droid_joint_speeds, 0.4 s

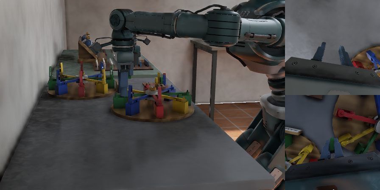R joints 90 37 -92 79 -90 89 4, 546 -220 128, -1 -1 -100, -60 80 0, 12. L joints 97 51 -94 85 -86 92 -131, 520 303 170, 1 0 -100, 24 -97 0, 40. Torso joints 367. Base. Camera 406 1376 427, 5 -97 -24, -100 -5 0

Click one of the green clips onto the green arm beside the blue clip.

[-0.01, -0.68, 0.02, -0.48, -0.02, 0.01, 0.79, 1.00, 0.00, 0.00, 0.00, 0.00, 0.00, 0.00, 0.00, 0.63, 0.000, 0.000, 0.000, 0.000]
